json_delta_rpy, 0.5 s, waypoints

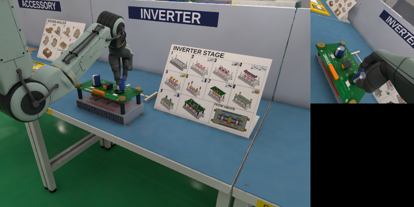R 516 68 165, 0 0 -100, 90 44 0, 24, tips 20 33 148, 32 76 150, 7 78 149, -13 52 67. Base. Camera -146 -539 517, 74 49 -46, 55 -84 0

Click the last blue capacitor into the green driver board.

{"arm": {"position": {"x": -0.2, "y": 6.7, "z": -2.6}, "rotation": {"roll": 0.2, "pitch": -0.1, "yaw": -1.2}, "grip": 0.08, "thumb": {"thumb_x": 5.0, "thumb_y": 38.6, "thumb_z": -15.6}, "index": {"index_x": -3.8, "index_y": -21.2, "index_z": -7.9}, "middle": {"middle_x": -0.3, "middle_y": -19.6, "middle_z": -8.4}, "ring": {"ring_x": 0.0, "ring_y": 0.0, "ring_z": -0.1}}, "base": {"forward": -0.1, "left": 0.0, "turn_left": 0.0}}
